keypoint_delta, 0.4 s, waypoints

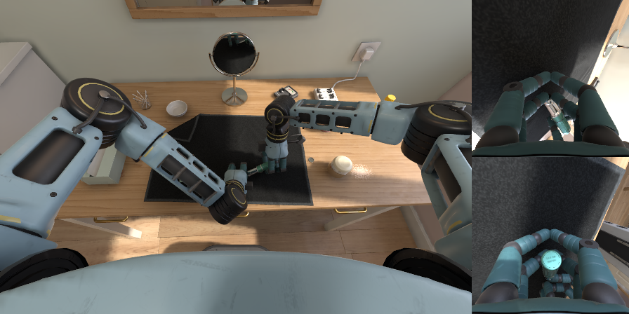R 123 588 287, 3 95 -30, 17 -30 -94, 0, tips 19 -7 129, 19 5 128, -19 6 129, -19 -6 129. L 12 590 272, 14 72 68, -4 -69 73, 0, tips 19 7 130, 19 -6 130, -19 -10 130, -19 10 129. Base. Head 0 60. Camera 617, 0 87 49, 100 0 0

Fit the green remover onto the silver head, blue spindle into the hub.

R502499477493505561497515560t500502502i500499502m500501501r500497501 L499503501501503498501502498t500498500i500504498m500501499r500499500 B500500500 E499500
